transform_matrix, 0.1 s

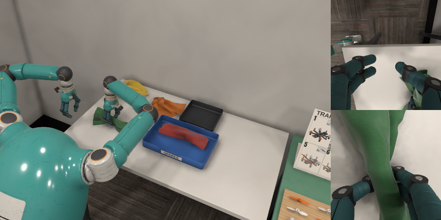R 511 -3 17, -14 -5 -99, -97 22 13, 0, tips 0 -12 143, 12 2 146, -12 1 145. L 416 171 91, 1 0 -100, 100 -9 1, 32, tips 0 25 146, 12 -24 147, -12 -24 147. Base. Camera -546 -745 1163, 71 29 -64, 42 -91 5
right matrix: -0.212 -0.967 -0.142 0.511 -0.974 0.221 -0.053 -0.003 0.083 0.126 -0.988 0.017; gripper: 0.000; thumb: 0.000 -0.012 0.143; index: 0.012 0.002 0.146; middle: -0.012 0.001 0.145
left matrix: 0.088 0.996 0.010 0.416 0.996 -0.088 -0.001 0.171 0.000 0.010 -1.000 0.091; gripper: 0.032; thumb: 0.000 0.025 0.146; index: 0.012 -0.024 0.147; middle: -0.012 -0.024 0.147
base: 0.000 0.000 0.000

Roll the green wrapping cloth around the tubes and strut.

right matrix: -0.212 -0.967 -0.141 0.511 -0.974 0.221 -0.054 -0.003 0.083 0.126 -0.989 0.018; gripper: 0.006; thumb: 0.000 -0.014 0.145; index: 0.012 0.013 0.146; middle: -0.012 0.013 0.146
left index: 0.012 -0.024 0.146
